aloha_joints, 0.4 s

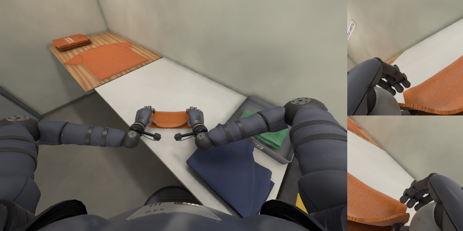R joints 79 33 -124 119 -14 -83 120, 527 -87 38, 57 8 -82, 82 4 57, 36, tips 15 22 125, 21 72 125, 4 72 125, -12 73 122, -28 75 109. L joints 71 46 -114 120 -22 -69 111, 533 123 37, 56 -12 -82, -81 11 -57, 36, tips 14 -22 124, 21 -72 125, 4 -72 125, -12 -73 122, -28 -75 110. Torso joints 659. Base. Head 0 52. Camera 126 0 563, 62 0 -78, 0 -100 0
[1.231, 0.800, -1.983, 2.097, -0.381, -1.209, 1.943, 0.37, 0.014, -0.022, 0.124, 0.021, -0.072, 0.125, 0.004, -0.072, 0.125, -0.012, -0.073, 0.122, -0.028, -0.075, 0.110, 1.375, 0.573, -2.157, 2.082, -0.239, -1.450, 2.089, 0.37, 0.015, 0.022, 0.125, 0.021, 0.072, 0.125, 0.004, 0.072, 0.125, -0.012, 0.073, 0.122, -0.028, 0.075, 0.109, 0.659, 0.000, 0.000, 0.000, 0.000, 0.901]

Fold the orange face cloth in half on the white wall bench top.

[1.251, 0.794, -1.992, 2.088, -0.366, -1.202, 1.950, 0.52, 0.015, -0.014, 0.124, 0.021, -0.080, 0.125, 0.004, -0.079, 0.125, -0.012, -0.080, 0.122, -0.028, -0.082, 0.110, 1.387, 0.571, -2.155, 2.074, -0.228, -1.438, 2.089, 0.52, 0.015, 0.015, 0.124, 0.021, 0.080, 0.125, 0.004, 0.080, 0.125, -0.013, 0.080, 0.122, -0.028, 0.082, 0.110, 0.660, 0.000, 0.000, 0.000, -0.001, 0.901]
